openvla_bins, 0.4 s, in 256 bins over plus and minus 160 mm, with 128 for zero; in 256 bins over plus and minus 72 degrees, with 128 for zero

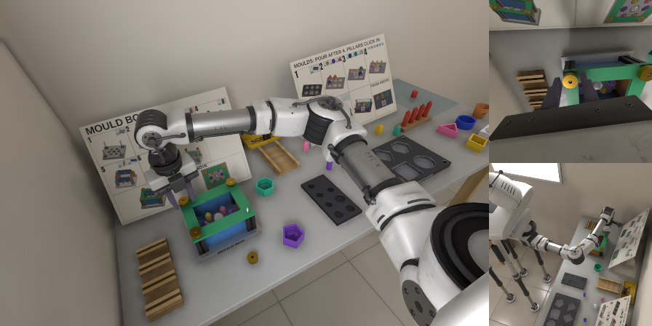R -160 97 649, 11 73 67, 83 -44 34, 35. Base. Camera 597, -11 -73 -67

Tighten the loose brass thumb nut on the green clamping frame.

128 128 128 120 77 81 1 128 128 128
